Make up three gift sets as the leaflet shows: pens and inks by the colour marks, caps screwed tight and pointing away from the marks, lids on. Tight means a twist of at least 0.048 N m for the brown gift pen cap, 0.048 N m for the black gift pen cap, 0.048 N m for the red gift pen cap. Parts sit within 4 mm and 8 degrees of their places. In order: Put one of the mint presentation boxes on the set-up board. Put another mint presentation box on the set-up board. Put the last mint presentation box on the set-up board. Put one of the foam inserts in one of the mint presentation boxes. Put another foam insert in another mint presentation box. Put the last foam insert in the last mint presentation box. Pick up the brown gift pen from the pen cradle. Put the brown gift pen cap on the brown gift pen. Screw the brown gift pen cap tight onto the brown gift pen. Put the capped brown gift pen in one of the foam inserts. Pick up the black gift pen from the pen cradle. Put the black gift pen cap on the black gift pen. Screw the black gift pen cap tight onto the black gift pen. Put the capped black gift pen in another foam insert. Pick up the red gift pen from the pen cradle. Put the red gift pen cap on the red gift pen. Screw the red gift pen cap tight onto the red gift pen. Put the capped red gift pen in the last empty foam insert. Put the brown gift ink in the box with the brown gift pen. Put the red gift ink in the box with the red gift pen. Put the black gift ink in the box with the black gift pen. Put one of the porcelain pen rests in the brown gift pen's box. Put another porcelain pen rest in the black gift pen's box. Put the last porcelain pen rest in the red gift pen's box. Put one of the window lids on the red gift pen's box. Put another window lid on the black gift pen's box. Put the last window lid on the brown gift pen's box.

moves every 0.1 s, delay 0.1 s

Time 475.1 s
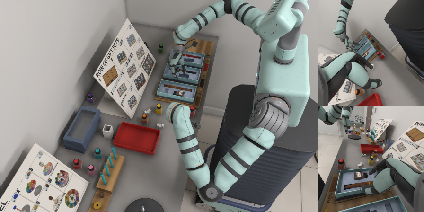C553 R531763497535583456423499436023t513515605i513564605m505536562e594709567 L528751420500600500481500402024t513486604i513436605m506463562e551746345

hold
R502497491499497499500t500499500i500501500
R504496482498494498500t500495500i500505500
R507496469497490497500
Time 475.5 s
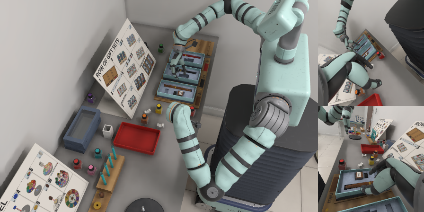C553 R531763496537582456424499435023t513515605i513564605m505536562e593709566 L529751420500600500481500402024t513486604i513436605m506463562e551746344

R510499456497487496500
R511505449496485495500
R512511447496484494500
R512516450496486494500e469520466
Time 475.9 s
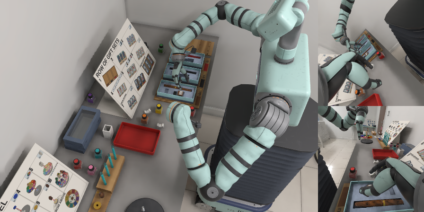C553 R535764475552576461440500420030t513510605i513569605m505536562e579717555 L529751420500600500481500402024t513486604i513436605m506463562e551746345

R511519455497488495500
R509516467498491497500
R506511481499495499500
R503505492499498500500
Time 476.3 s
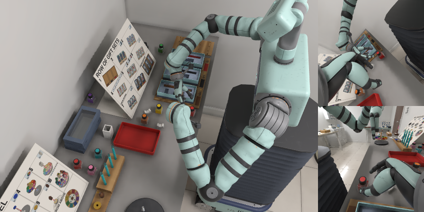C553 R539772458563571468455501411030t513510605i513569605m505536562e570724543 L528751420500600500481500402024t513486604i513436605m506463562e551746344

hold
hold
hold
hold
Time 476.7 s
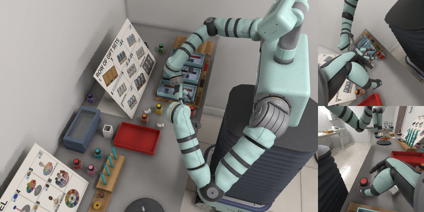C553 R540773457563571468456500410030t513510605i513569605m505536562e570724543 L529751420500600500481500402024t513486604i513436605m506463562e551746344

hold
hold
hold
R501498501
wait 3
Rt500503500i500498500
Rt500510499i500492499m500500499
R501501500t500503500i500498500m501500500
R502504500500499500500t500499500m500500501
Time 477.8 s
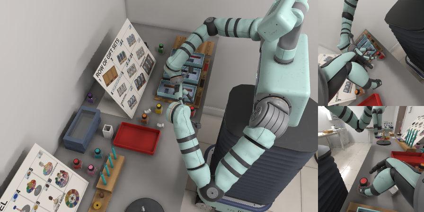C553 R540772457563571468455500410026t513513604i513566605m505537562e570724543 L529751420500600500481500402024t513486604i513436605m506463562e551746344

R502508501500498500500m500500501
R501513501
R501516501500499500500
R502515501
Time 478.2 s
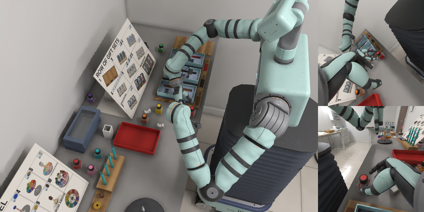C553 R540778458564570470457500410026t512512604i513566605m505536563e570728541 L529751420500600500481500402024t513486604i513436605m506463562e551746344

R501510500
R501506500
R501503500
hold
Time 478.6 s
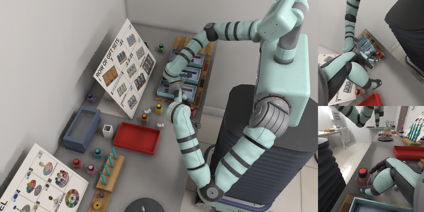C553 R540782458564570470458500409026t512512604i513566605m505536563e571730540 L529751420500600500481500402024t513486604i513436605m506463562e551746344

hold
Rt500504500i500497500
Rt500509500i500492500
Rt500513500i500488500
Rt500512500i500488500
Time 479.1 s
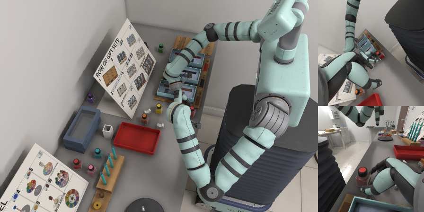C553 R540783457564570470458500409022t512515605i513563605m505536563e571731540 L529751420500600500481500402024t513486604i513436605m506463562e551746344

Rt500502499i500496499
Rt501509497i501489497m500500498
Rt502517495i503482494m500500497
Rt502521494i503481494
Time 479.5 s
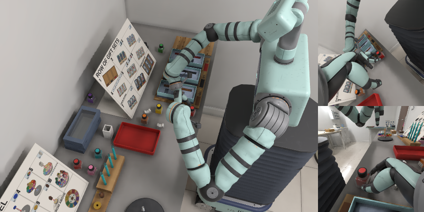C553 R540782457564570470458500409017t512518605i513559606m505537562e571730540 L529751420500600500481500402024t513486604i513436605m506463562e551746344

Rt502522494i503480494m500500497
Rm500500497
hold
Rm500500497
